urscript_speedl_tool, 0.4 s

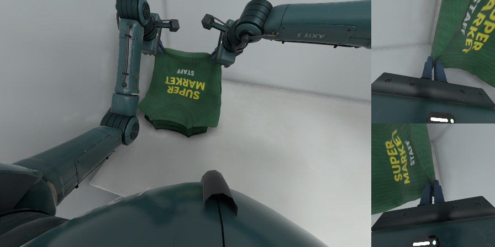R 105 211 517, -20 64 74, 20 -71 67, 7. L -99 208 578, 13 69 71, -20 72 -66, 7. Base. Head 10 48. Camera 1262, 0 74 67, 100 0 0

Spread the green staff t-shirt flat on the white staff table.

speedl(in_tool([0.019, 0.008, -0.048, -0.03, 0.01, 0.00]), a=5) # right
rq_move(242) # right
speedl(in_tool([-0.003, -0.008, -0.051, 0.03, 0.00, 0.00]), a=5) # left
rq_move(240) # left
set_base([0.000, 0.000, 0.000])
set_head([0.00, 0.00])
